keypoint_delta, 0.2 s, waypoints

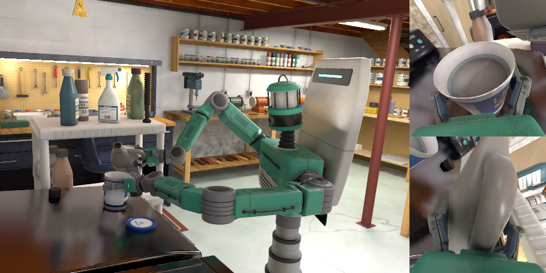R -318 418 1495, -99 10 -3, -10 -78 61, 94. L -337 486 1334, -83 24 50, 53 8 84, 102. Base. Camera 629, 1 20 98, 100 -5 0

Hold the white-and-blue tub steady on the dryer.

R496497500498481493501517504 L501500500507500512492498488 B500499500
